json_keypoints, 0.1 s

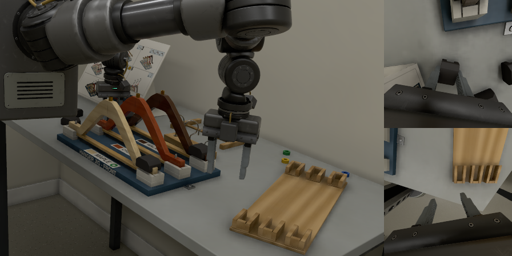R 401 -360 963, 0 0 -100, 74 -67 0, 58. L 419 429 839, 0 0 -100, -99 11 0, 37. Base. Camera -139 -1176 1359, 46 84 -30, 89 -45 9
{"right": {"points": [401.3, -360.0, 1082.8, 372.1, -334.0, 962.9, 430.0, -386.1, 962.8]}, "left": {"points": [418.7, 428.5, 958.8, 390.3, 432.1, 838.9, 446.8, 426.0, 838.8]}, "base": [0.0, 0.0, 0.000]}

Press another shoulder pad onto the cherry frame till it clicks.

{"right": {"points": [401.2, -359.8, 1082.9, 372.1, -333.8, 963.0, 429.9, -385.9, 962.9]}, "left": {"points": [418.8, 428.6, 964.7, 408.2, 430.2, 844.7, 429.1, 427.9, 844.7]}}
